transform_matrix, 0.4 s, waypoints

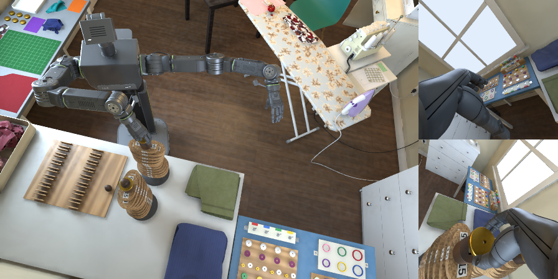R 491 151 524, 0 0 -100, 75 66 0, 51, tips 13 7 105, 20 71 106, 6 71 105, -9 36 47, -18 35 43. L 400 756 491, 30 3 -95, -95 -9 -30, 81, tips 13 10 103, 18 -89 104, 3 -90 105, -11 -90 102, -24 -88 86. Base. Camera 999 295 1569, -41 12 -90, 12 99 8
right matrix: -0.657 0.754 0.000 0.491 0.754 0.657 -0.004 0.151 -0.003 -0.003 -1.000 0.524; gripper: 0.051; thumb: 0.013 0.007 0.105; index: 0.020 0.071 0.106; middle: 0.006 0.071 0.105; ring: -0.009 0.036 0.047; little: -0.018 0.035 0.043
left matrix: 0.089 -0.949 0.301 0.400 -0.996 -0.085 0.026 0.756 0.001 -0.302 -0.953 0.491; gripper: 0.081; thumb: 0.013 0.010 0.103; index: 0.018 -0.089 0.104; middle: 0.003 -0.090 0.105; ring: -0.011 -0.090 0.102; little: -0.024 -0.088 0.086
base: 0.000 0.000 0.000

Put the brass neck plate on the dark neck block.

right matrix: -0.658 0.753 0.000 0.491 0.753 0.657 -0.004 0.151 -0.003 -0.003 -1.000 0.513; gripper: 0.037; thumb: 0.013 0.021 0.103; index: 0.019 0.064 0.105; middle: 0.006 0.062 0.104
left matrix: 0.089 -0.950 0.300 0.400 -0.996 -0.085 0.026 0.757 0.001 -0.301 -0.953 0.490
